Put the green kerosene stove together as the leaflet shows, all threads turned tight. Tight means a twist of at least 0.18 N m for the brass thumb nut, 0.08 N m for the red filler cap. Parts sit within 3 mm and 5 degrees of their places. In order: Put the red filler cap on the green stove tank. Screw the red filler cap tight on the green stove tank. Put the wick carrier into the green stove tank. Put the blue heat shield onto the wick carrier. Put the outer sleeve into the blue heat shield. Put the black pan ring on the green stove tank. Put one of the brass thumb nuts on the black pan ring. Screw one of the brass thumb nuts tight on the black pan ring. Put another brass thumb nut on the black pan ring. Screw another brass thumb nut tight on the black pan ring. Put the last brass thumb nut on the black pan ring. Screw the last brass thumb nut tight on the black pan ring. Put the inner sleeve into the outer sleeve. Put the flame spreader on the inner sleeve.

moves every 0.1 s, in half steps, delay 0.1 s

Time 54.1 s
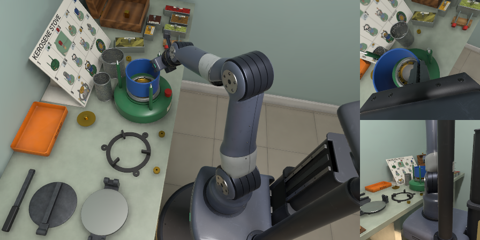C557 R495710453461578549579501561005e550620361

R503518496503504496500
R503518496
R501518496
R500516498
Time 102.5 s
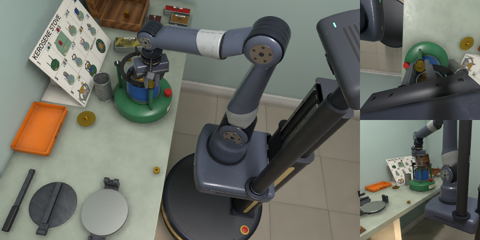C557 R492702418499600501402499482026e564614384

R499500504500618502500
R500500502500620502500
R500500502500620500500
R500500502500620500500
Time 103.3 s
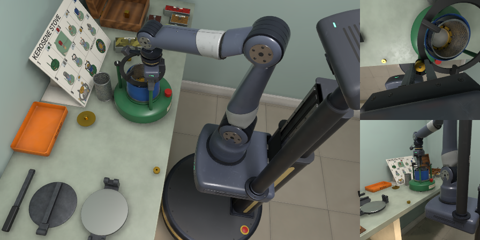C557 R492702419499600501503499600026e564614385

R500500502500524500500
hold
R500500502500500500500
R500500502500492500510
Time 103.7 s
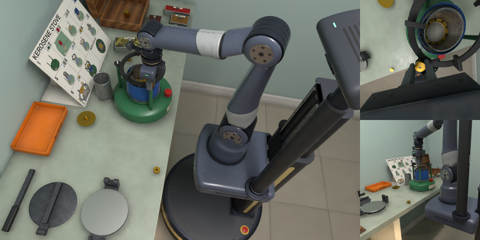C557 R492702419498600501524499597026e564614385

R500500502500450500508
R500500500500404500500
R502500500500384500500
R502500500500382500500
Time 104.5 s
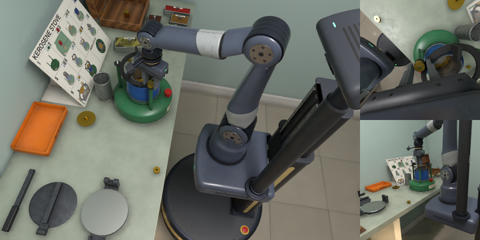C557 R492702419498600502409498541034e564614385

R502500500500382498500
R502500500500384498500
R500500500500382500500
R500500502500382500500
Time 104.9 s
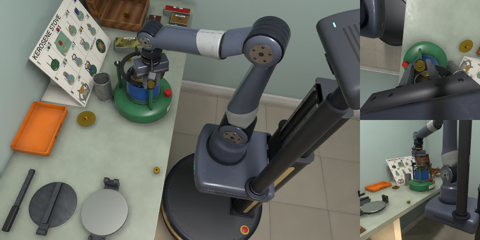C557 R492702419499600501411499455034e564614384

R500500500500380500500
R500500500500382500500
R502500500502382500500
R502498502502380500500
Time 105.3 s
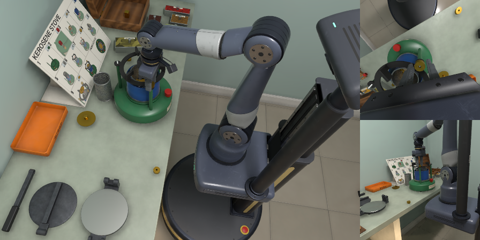C557 R492702419498600501481501402034e564614385

R500498500500384500500
R500500500500382498500
R500500500502380498500
R500500500502380500500
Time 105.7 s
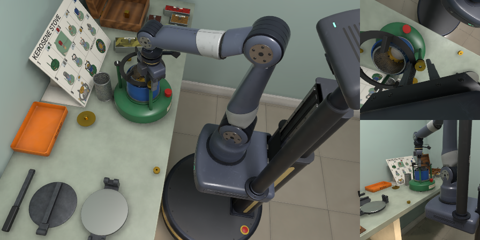C557 R492702419499600501564502423034e564614385

R502500500500380500500
R502500502500380500496
R500498502500382500500
R500498500500398500496
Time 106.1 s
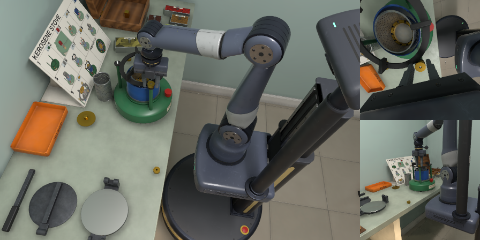C557 R492702419498600501600502503030e564614385

R500500500500482500496
R500500500500570500500
R500500500500610500496
R500500500500620500500
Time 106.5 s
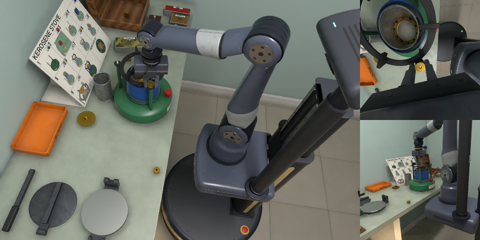C557 R492702419499600501600501497025e564614385

R498500500500620502500
R498500500500620502500
R498500500500620502496
R498500500500622500500
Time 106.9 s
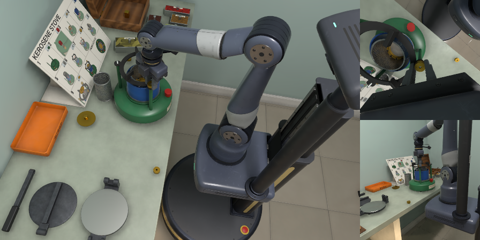C557 R493702419498600501560502420025e564614384

R498500502500620502500
R498500502500618502500
R498500502500620502500
R498500502500622502500
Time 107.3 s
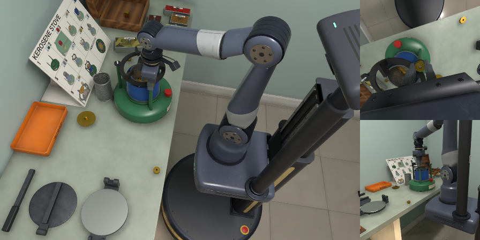C557 R493702419499600502475501403025e564614384

R498500502500620502500
R498500502500618502500
R498500502500620502500
R497500504500620502500
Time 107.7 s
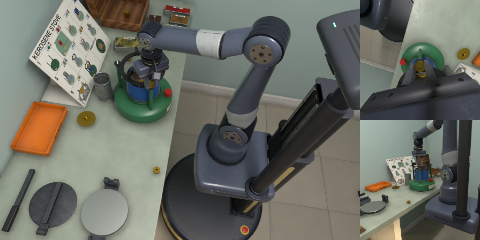C557 R492702418499600502409500459025e564614384

R497500504500620502500
R499500504500622502500
R499500504500620502500
R499500504500620502500
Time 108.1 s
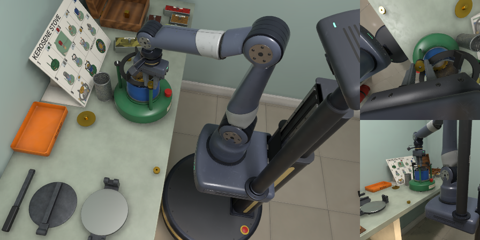C557 R492702418499600501411499546025e564614385

R500500502502620502500
R500500502502622500500
R500500502500622500500
R502500502500612500500
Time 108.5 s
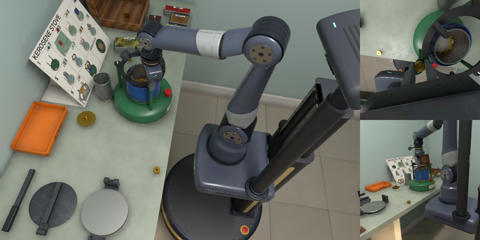C557 R492702418499600501480498598027e564614385

R502500502500572500496
hold
R500500502500504500496
hold
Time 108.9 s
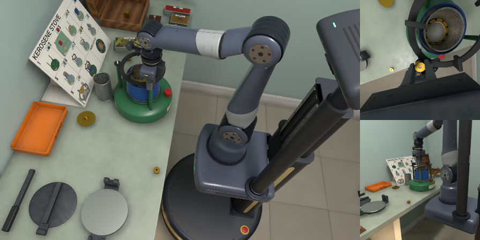C557 R492702419499600501523499597025e564614385

hold
R500500502502500500506
hold
hold
R500500502500458502510
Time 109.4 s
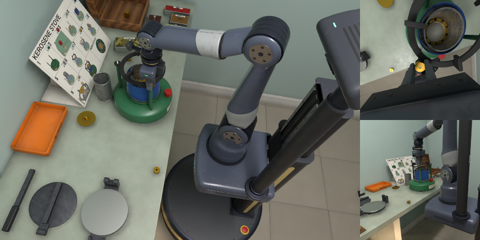C557 R492702419499600501524499597025e564614385

R500500500500416500509
R502498500502402500500
R502498500502408500495
R502500500500444500500
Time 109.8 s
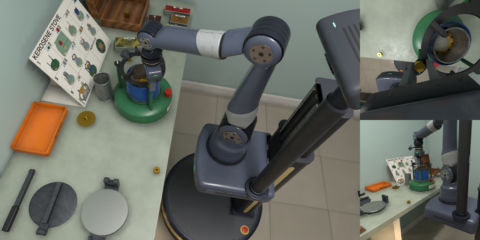C557 R492702419498600502466498594030e564614385

R500500500500480500495
R500500500500498500500
R500500502500500500495
hold
R500500502500508500495
R500500502500542500504
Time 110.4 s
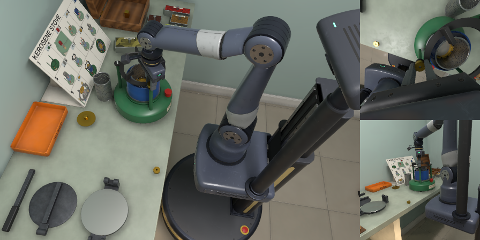C557 R492702419498600501451498587025e564614384

R500500500500580500500
R500500500500598502500
R500500502500594502504
R502500500500558500504
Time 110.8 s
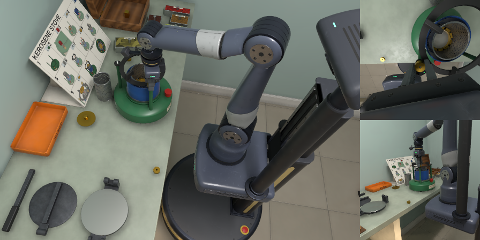C557 R492702419498600501497499600027e564614384

R500500500500522500500
hold
hold
hold
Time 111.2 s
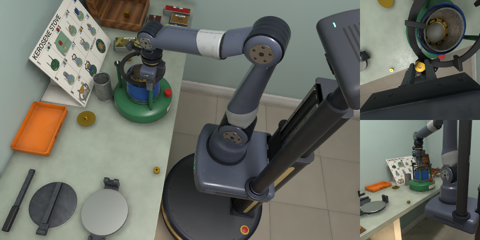C557 R492702419498600501523499597026e564614384

hold
R500500500500500500510
R500500500500500500508
hold
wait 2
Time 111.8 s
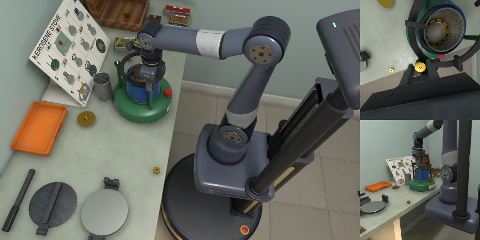C557 R492702418498600502523499597034e564614384

hold
hold
hold
R502498500
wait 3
R502500502500466500500
R502500502500430500500
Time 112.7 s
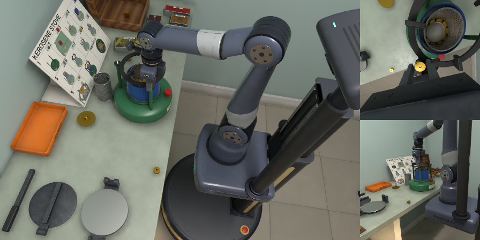C557 R492702418498600502523499597034e565614384

R500500500500418500500
R500500500500418500500
R500498500500416500500
R500498500500424500495
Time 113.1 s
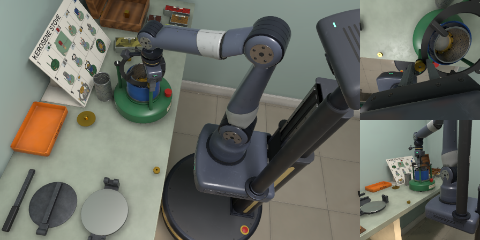C557 R492702419498600501467498594034e564614384

R500500500500452500500
R502500502500484500495
R502500502500498500495
hold
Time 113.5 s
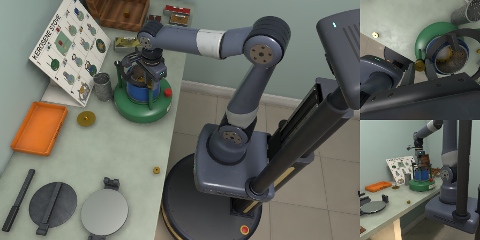C557 R492702419498600501435498576029e564614384

R500500500500502500495
hold
R500500500500500500495
R500500500500508500504
R500500500500544500500
R500500502500582500500
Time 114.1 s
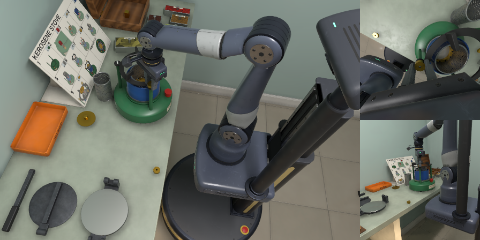C557 R492702419498600501437498577026e564614384

R500500502500600500500
R500500502500596500500
R500498502500560500500
R500498502500522500504
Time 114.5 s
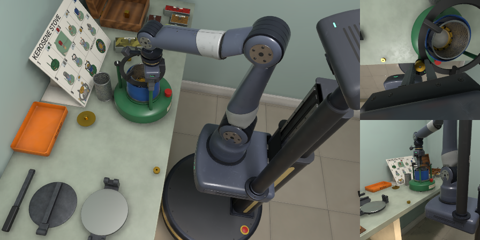C557 R492702419499600501498499600027e564614385

hold
hold
hold
hold
R500498502502502500510
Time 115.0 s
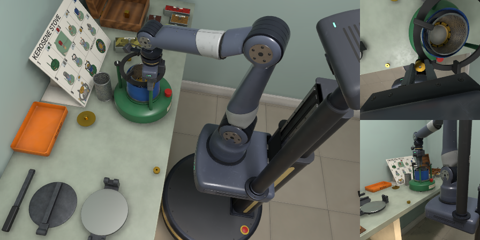C557 R492702419499600501507499600026e564614385

R500498502502502500508
R502500500
hold
hold
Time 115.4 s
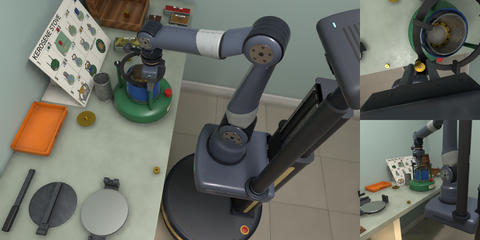C557 R492702419499600502508498600034e564614385

hold
R500486500500490500500
R500472498500474500500
R502454490500446500500
R505448483500420500503
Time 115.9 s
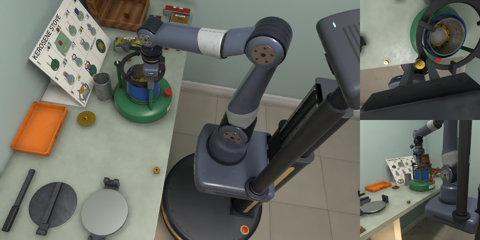C557 R492698418499600502494498600034e565614384

R505466468500402500500
R508498453500394500500
R510530441500394500500
R511552433500392498500
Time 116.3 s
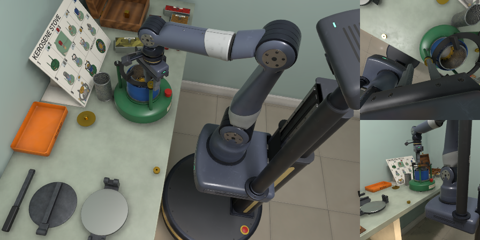C557 R494693410498600502428497569037e571614382

R512564429500390498500
R510568429498392500503
R512570429498392500500
R512570427500390500503
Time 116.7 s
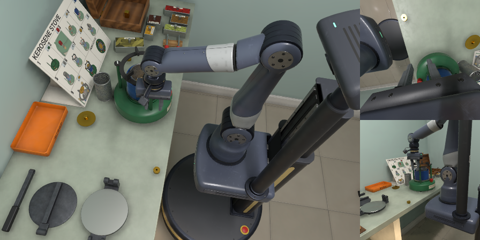C557 R496708394498600501400498493040e572614381

R510568429500392500500
R510570427498390500500
R512568427498392500500
R512570427500390500500
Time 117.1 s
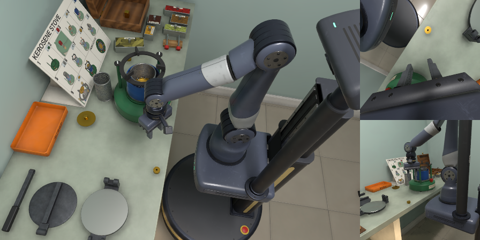C557 R498723378498600501438500421041e567614382

R510570429500392500503
R510570429498394500500
R510572441498412500500
R507574457498432500500
